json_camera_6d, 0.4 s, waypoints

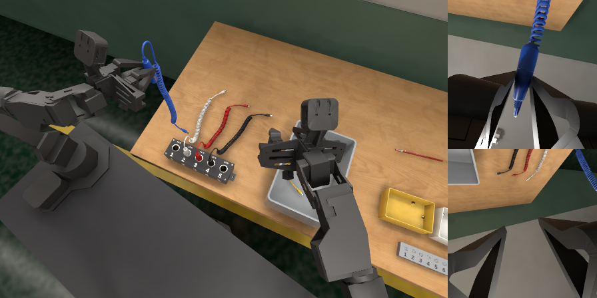R 128 -40 510, -11 -52 85, -99 4 -10, 46. L -170 -182 543, 58 -57 59, -79 -56 24, 19. Camera 849, -4 -38 -92
{"right": {"position": [0.128, -0.040, 0.510], "rotation": [-0.020, 0.851, 0.524, -0.994, 0.042, -0.105], "gripper": 0.046}, "left": {"position": [-0.170, -0.182, 0.543], "rotation": [-0.190, 0.605, 0.773, -0.792, -0.560, 0.244], "gripper": 0.019}}

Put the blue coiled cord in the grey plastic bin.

{"right": {"position": [0.085, -0.057, 0.458], "rotation": [0.060, 0.689, 0.722, -0.976, 0.192, -0.102], "gripper": 0.042}, "left": {"position": [-0.129, -0.195, 0.480], "rotation": [-0.175, 0.639, 0.749, -0.653, -0.645, 0.397], "gripper": 0.010}}
